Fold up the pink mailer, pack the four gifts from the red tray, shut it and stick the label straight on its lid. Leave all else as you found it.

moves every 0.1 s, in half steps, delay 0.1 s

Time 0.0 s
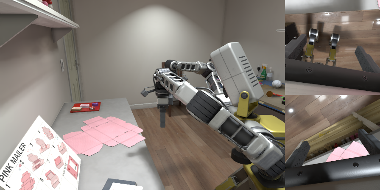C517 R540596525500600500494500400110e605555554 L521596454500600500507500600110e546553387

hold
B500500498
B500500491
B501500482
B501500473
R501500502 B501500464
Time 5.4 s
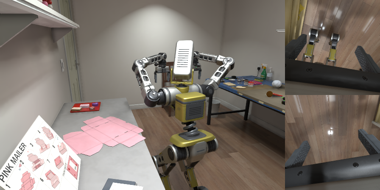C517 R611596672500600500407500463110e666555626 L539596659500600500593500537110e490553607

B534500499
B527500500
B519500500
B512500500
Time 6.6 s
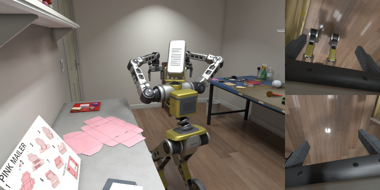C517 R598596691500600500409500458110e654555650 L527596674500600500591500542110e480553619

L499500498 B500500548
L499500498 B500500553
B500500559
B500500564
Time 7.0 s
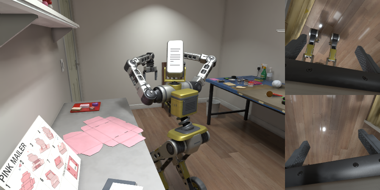C517 R580596695500600500417500444110e643555662 L512596667500600500583500555110e475553607

R497500500 B500500568
B500500571
B501500575
L499500498 B501500578
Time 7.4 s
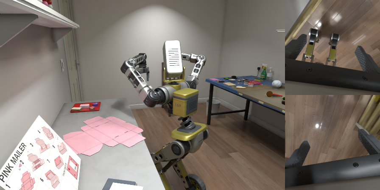C517 R556596697500600500430500429110e624555677 L496596656500600500570500571110e471553589

B500500581
B500500583
B500500584
B500500584
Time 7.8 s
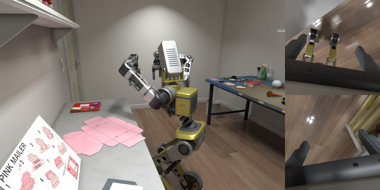C517 R531596693500600500447500415110e599555690 L481596640500600500554500584110e471553567

B500500584
B501500584
B501500584
B500500582
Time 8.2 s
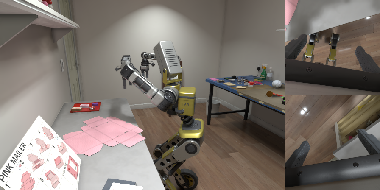C517 R500596680500600500473500404110e569555696 L467596615500600500528500596110e477553544

B500500580
B500500578
B500500575
B500500571
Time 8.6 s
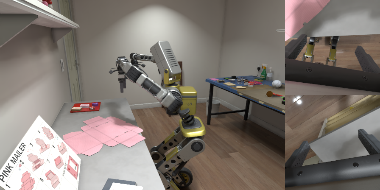C517 R477596662500600500497500400110e541555694 L461596591500600500503500600110e488553525

B501500567
B501500562
L498500501 B500500557
R501500502 B500500552
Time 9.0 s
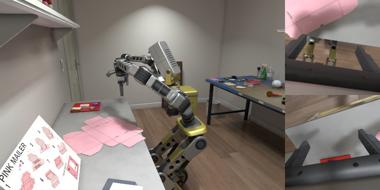C517 R462596644500600500518500402110e518555688 L460596570500600500483500599110e500553511

B500500547
B500500541
B500500535
L501500502 B500500529
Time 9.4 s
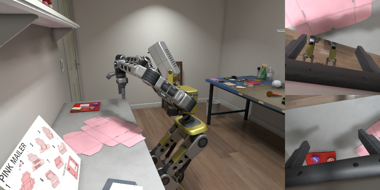C517 R454596629500600500532500405110e502555680 L462596556500600500469500595110e511553504

B500500522
R501500502 B500500515
L500500503 B500500508
hold
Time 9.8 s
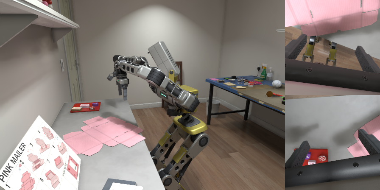C517 R451596621500600500538500408110e496555676 L465596549500600500462500593110e516553500

hold
hold
hold
R496528518484502509460e514542542 L500508490501502502491
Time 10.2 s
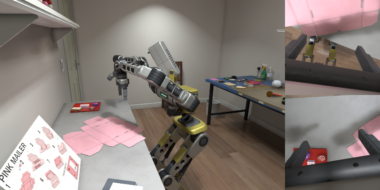C517 R451596621500600500539500408110e495555676 L465596549500600500462500592110e516553500

R491556534469504518460e528594581 L501518482
R489562536464504519460e521630586 L502520479500502503486
R489548518471502514460e507620557 L502520479500502503500
R489536506477502509460e494608532 L502518479500502503500
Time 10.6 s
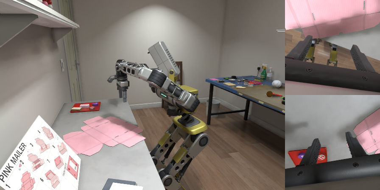C517 R449606627488597480537485408043e499572689 L465599545498600500463499593087e517555497

R491530502480502507470 L502518479500502503500
R493530500480502507500 L500518480500502503485
R486536488476502508500e457668472 L500528470501504504500
R478542474469502508500e481634467 L502540456502504506483
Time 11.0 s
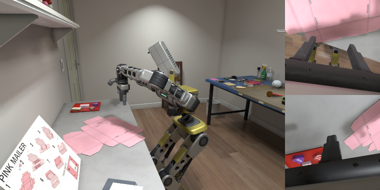C517 R447613627481591464538473411000e494601692 L465604541496600500465498594072e519556492

R476540458469502505500e502588479 L504548445502506506500
R473534443470502503500e503552483 L503550443500506507483
R469528428476502501500e491520487 L503552443500506507500
R468522419480500497500e474496485 L503552443500506507484
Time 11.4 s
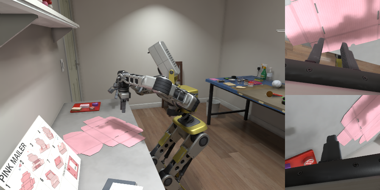C517 R442620619478582447538457418000e492623687 L465613531491600501469496595038e523561481

R467514415486500495500e457494472 L504550445502506506500
R466512413492502493500e440508450 L503546450502506506500
R464510407498502494500 L503542453500506507487
R460510402505502494500 L502542456500504507500
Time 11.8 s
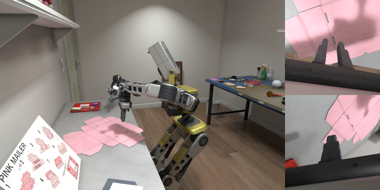C517 R433625598481576438535447423000e483623680 L466625518486599503474493596010e529567471

R457510398511502492500 L504538458502504506491
R455510399520504490500 L503534463501504504500
R452512404528504491500 L503524473
R448516412538506494500 L501510487
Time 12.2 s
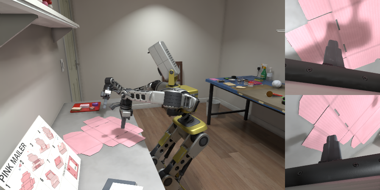C517 R424627577485584447530453417000e465625658 L466633509482598504477492597000e534573464

R446522420545508497500
R446528433553510498500e469428374
R453524453550510500500
R473510480530506503500 L500500500
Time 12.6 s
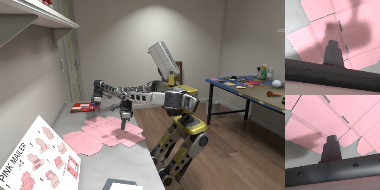C517 R412633560486597480524484404000e455613629 L466633508482598504477492597000e534574463

R490502497
hold
hold
R503542500 L500542497e498510497
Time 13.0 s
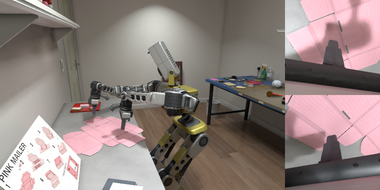C517 R410633559485598488523492403000e454608621 L466633508482598504477492597000e534574463

R503580500 L500578497
R501576502 L502574499
R504544502 L500546497
R522520509 L491520484
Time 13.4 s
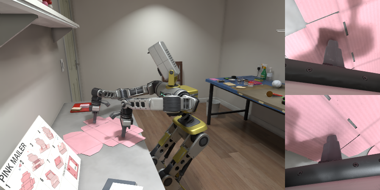C517 R410646559485598488523492403000e455614623 L467646508482598504477492597000e533578463

R539508519 L480508473
R552510526 L467510455498500501500
R562510527 L460510450
R567510523e506512542 L456510450
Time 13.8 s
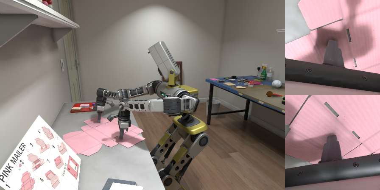C517 R418646563483598487523491403000e456618630 L463646503482598505477491597000e533580462

R569510519e504500539 L452510456
R565510514e502492533 L454510462
R556506511e501488529 L459506468
R535484507e497476512 L471484477
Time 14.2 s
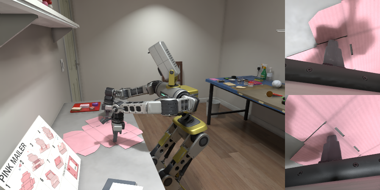C517 R431646566483598487523491403000e457618638 L454646495483598505477491597000e529582463

R509456506502500496529e492454506 L483458483497500502529
R475434521504500499500e491430512 L482434469496500501500
R448432541508500501540e494428512 L472430441492500499540
R434440551511500502531e498434514 L465438426489500498531
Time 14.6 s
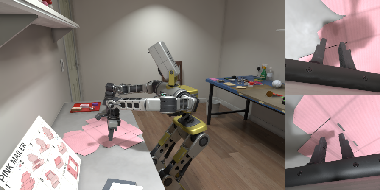C517 R430637570484598490523494403044e455608641 L449637489482598502477494597044e528580465

R437450549511500502500 L467450428489500498500
R459470532 L478470454
R486490511
hold
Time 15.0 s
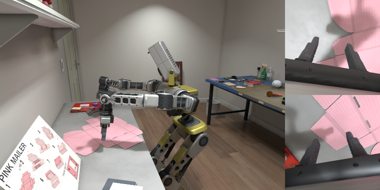C517 R420628578484599496523499403060e455598643 L444628477483599497477499597060e524577469

hold
hold
hold
R480510483498490504487 L531506522500492497490e520486490
R459518465496478508469 L564514547502482493476
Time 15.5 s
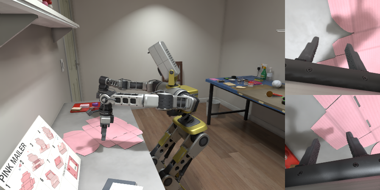C517 R420628578483598496523500403060e455598643 L444628477483599496477500597060e524577469

R446522453496468511500 L590518565504476492500
R438524446493464515482 L602518574506472491484
R435526446493464515500 L609520581506468488500e545484480
R436528447492464513488 L612522584506468488489e538482487
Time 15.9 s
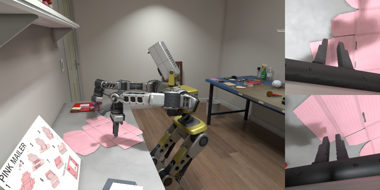C517 R409632569478597488543499410012e454600636 L461631489489599496462499592020e534574464

R444528454494468512500 L608524582506470488500e532488489
R457528465496476511500 L599524574506472491492e521496492
R473526477495486506500 L580526558506478491500e514496495
R490528490497494502500 L559528543504484492500
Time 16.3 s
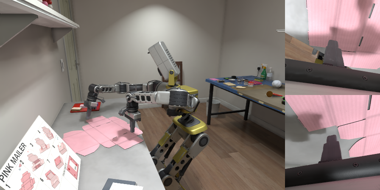C517 R397638559474594479563500422000e453602628 L484636506497600498442500581000e541571461

R499528498 L533532525502490496500
R503528500 L513536511502496499500
R503526500 L501536502
R504520502 L495534496
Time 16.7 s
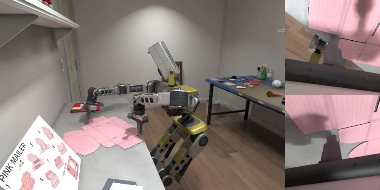C517 R396644558473594477565500424000e454605628 L492643512500600500435500576000e540572461

R512510513502508499500 L490522483500508500500
R521506525503516498500 L483508470500516500500
R528504531504522495500 L479502461500520500500
R532504533504524495500 L477502455500524500500
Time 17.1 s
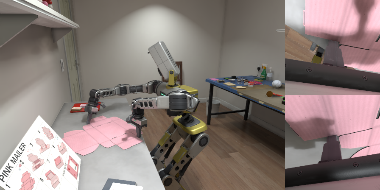C517 R398647560473594479562500421000e454607631 L491648509500600500439500579000e540575460

R534504532505524494500 L476504453500524500500
R533504531504526492500 L475504456500524500500
R534506529504526492500 L472504456498526501500
R539506529504526492500 L470504455498526501500e497506500
